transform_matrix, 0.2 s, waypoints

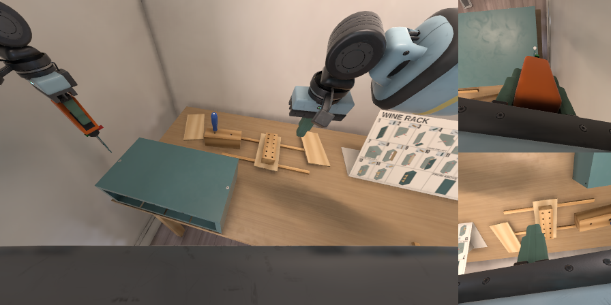R 463 -197 337, 17 -3 -99, 17 99 0, 0. L 513 429 350, 0 1 -100, 55 84 1, 42. Base. Head 0 50. Camera 152 -1 618, 64 0 -77, 0 -100 0
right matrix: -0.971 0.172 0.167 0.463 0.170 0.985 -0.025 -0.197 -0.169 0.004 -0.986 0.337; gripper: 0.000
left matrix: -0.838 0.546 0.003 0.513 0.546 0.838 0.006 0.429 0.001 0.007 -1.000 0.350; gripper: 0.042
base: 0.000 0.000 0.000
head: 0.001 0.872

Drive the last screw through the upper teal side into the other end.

right matrix: -0.969 0.172 0.176 0.464 0.170 0.985 -0.026 -0.196 -0.178 0.005 -0.984 0.337
left matrix: -0.839 0.545 0.000 0.514 0.545 0.839 0.004 0.430 0.002 0.004 -1.000 0.350; gripper: 0.032
